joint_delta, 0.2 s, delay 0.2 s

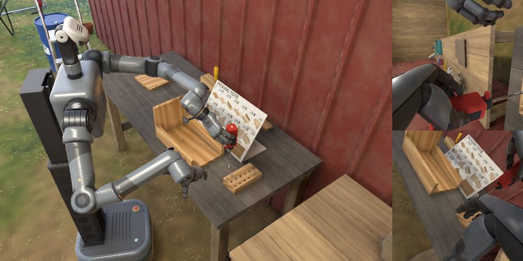R joints -3 53 9 116 81 -80 -38, 478 -354 1002, 0 -1 -100, 57 82 0, 96, tips 17 -13 122, 29 107 123, 6 107 124, -18 107 121. L joints 81 16 -63 66 -132 44 151, 657 -206 1117, 76 9 -65, -9 100 4, 33, tips 17 -22 123, 26 -70 125, 6 -73 124, -15 -72 121. Torso joints 749. Base. Camera 381 -1204 2048, 11 75 -66, 99 -15 -1

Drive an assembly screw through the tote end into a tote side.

R498500502502500500501500t500500500i499499500m500500500r500500500 L515507507507514515496485t507449473i498529490m500521491r499509498 B500500500
